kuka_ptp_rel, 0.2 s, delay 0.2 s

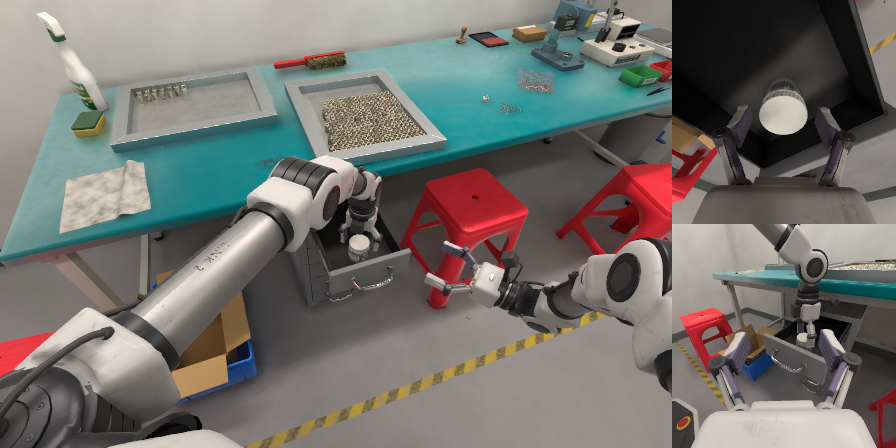R joints 93 -6 74 -77 86 19, 608 23 731, 12 99 0, 99 -12 0, 86. L joints 87 -1 39 0 -49 6, 703 233 576, 0 0 -100, 9 -100 0, 81. Torso joints 516. Camera 129 34 1327, 60 29 -74, 43 -90 0

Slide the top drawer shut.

L: PTP_REL {A1 2.14, A2 -0.09, A3 2.72, A4 0.05, A5 0.59, A6 0.06}
L: GRIP(80.3)
